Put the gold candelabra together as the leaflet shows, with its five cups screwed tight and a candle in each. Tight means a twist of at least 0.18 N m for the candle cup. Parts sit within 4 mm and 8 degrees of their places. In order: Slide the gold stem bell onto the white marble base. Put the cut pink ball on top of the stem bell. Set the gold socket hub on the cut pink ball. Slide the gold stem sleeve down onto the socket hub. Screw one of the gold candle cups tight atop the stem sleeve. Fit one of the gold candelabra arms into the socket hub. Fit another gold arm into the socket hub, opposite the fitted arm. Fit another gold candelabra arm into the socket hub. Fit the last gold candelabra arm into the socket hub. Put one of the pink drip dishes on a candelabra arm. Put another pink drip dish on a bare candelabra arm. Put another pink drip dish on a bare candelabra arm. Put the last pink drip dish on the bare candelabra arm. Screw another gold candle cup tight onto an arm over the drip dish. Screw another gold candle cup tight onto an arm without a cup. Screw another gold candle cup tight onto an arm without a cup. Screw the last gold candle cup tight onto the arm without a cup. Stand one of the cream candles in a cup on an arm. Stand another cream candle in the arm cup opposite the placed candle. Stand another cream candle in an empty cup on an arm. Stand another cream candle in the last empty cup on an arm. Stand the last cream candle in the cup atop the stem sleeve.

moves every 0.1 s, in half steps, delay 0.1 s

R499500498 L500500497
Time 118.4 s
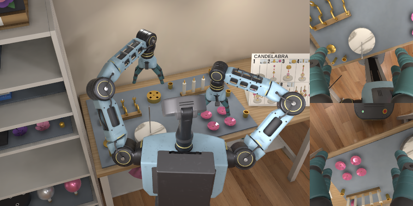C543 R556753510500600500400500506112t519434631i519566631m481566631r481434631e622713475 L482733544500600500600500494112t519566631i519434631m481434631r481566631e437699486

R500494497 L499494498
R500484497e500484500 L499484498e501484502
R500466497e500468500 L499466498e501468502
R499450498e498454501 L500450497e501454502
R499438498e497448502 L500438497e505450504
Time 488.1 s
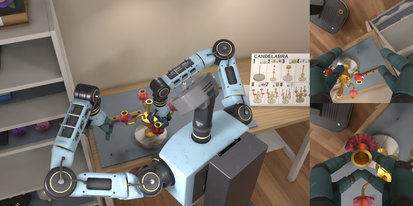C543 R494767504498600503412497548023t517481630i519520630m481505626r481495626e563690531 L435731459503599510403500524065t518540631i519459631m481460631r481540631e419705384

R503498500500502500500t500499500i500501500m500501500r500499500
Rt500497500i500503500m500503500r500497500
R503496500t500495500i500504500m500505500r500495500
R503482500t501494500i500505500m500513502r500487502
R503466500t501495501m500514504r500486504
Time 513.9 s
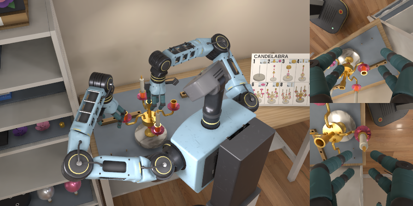C543 R490731501488599498526501403030t519477631i519523631m481521630r481478630e559690544 L445731475503599510403501524065t518540631i519459631m481460631r481540631e429705400

R595488619500544500500e617522539
R600492625500550500500e621528531
R600496628502554499500e620534522
R600498628502554499500e614538511
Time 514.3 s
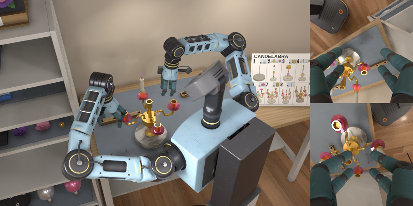C543 R505728520487599500502501400030t519477631i519523631m481523631r481477631e579693550 L445731475503599510403501524065t518540631i519459631m481460631r481540631e429705400

R600500628500556497500e605542503
R601502629500556497500e598544496
R601506629500556497500e587544492
R600512628502556499500
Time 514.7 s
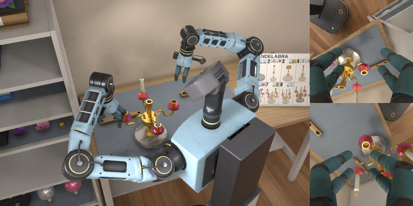C543 R522727543488599504469500405030t519477631i519523631m481523631r481477631e600701551 L445731475503599510403501524065t518540631i519459631m481460631r481540631e429705400

R600520625502556499500
R600528625502554499500
R597538625500554497500
R596546623502556499500
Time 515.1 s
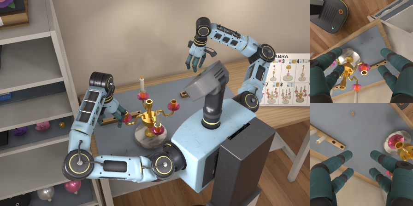C543 R540730566489599507439499421030t519477631i519523631m481523631r481477631e613710549 L445731475503599510403500524065t518540631i519459631m481460631r481540631e429705400

R592556621503556498500
R592562618503556498500
R590570615503556498500
R588576612502556499500e512518496
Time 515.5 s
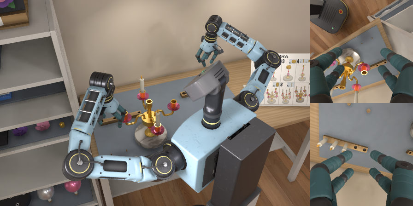C543 R557740588493599509416499445030t519477631i519523631m481523631r481477631e620717547 L445731475503599510403500524065t518540631i519459631m481460631r481540631e429705400

R584584610502556499500e504514499
R582590608503554498500e497508502
R581596604503554498500
R579598601503554498500
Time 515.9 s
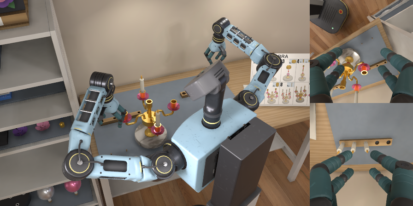C543 R572754609496599510403499476030t519477631i519523631m481523631r481477631e621720546 L445731475503599510403500524065t518540631i519459631m481460631r481540631e429705400

R573598593504554499500
R566594583504548499500
R551576564504538499500
R535556546503528498500
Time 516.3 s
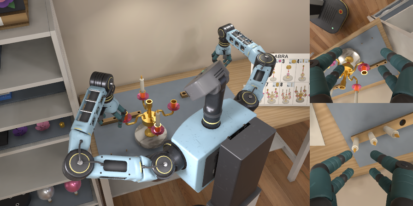C543 R585772626500599511400499508030t519477631i519523631m481523631r481477631e616721550 L445731475503599510403500524065t518540631i519459631m481460631r481540631e429705400

R519530525503516498500
hold
R503502500
hold
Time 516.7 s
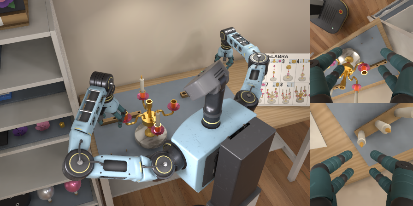C543 R589779632502599511402500521030t519477631i519523631m481523631r481477631e611723552 L445731475503599510403500524065t518540631i519459631m481460631r481540631e429705400

hold
hold
hold
R498498497
R496498495
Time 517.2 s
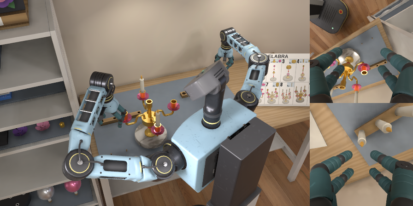C543 R590779632502599512402500521030t519477631i519523631m481523631r481477631e611723552 L445731475503599510403500524065t518540631i519459631m481460631r481540631e429705400

hold
hold
hold
R501514494500502500500
R501534494
